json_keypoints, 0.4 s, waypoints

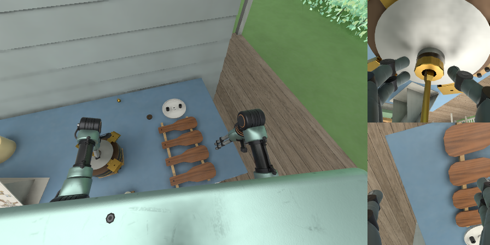R 358 -271 246, 0 0 -100, 0 100 0, 126, tips 0 -75 146, 12 74 147, -12 74 147. L 418 440 173, -13 39 -91, -89 -45 -6, 52, tips 0 35 146, 12 -34 147, -12 -34 147. Base. Camera 119 -7 917, 50 -5 -87, -10 -99 0
{"right": {"points": [358.2, -270.7, 366.3, 358.0, -343.8, 246.2, 358.0, -197.7, 246.3], "thumb": [0.0, -74.9, 145.6], "index": [11.5, 73.6, 146.7], "middle": [-11.5, 73.6, 146.7]}, "left": {"points": [433.7, 393.3, 282.4, 386.0, 423.5, 170.6, 450.5, 455.8, 175.1], "thumb": [0.0, 35.2, 145.5], "index": [11.5, -34.3, 146.6], "middle": [-11.5, -34.2, 146.5]}, "base": [0.0, 0.0, 0.000]}

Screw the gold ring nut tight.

{"right": {"points": [358.1, -270.3, 366.5, 357.9, -343.4, 246.5, 357.9, -197.3, 246.4]}, "left": {"points": [463.1, 423.3, 281.9, 409.5, 407.1, 169.8, 427.4, 477.0, 174.5], "thumb": [0.0, 35.0, 145.5], "middle": [-11.5, -34.4, 146.5]}, "base": [0.1, 0.0, 0.000]}
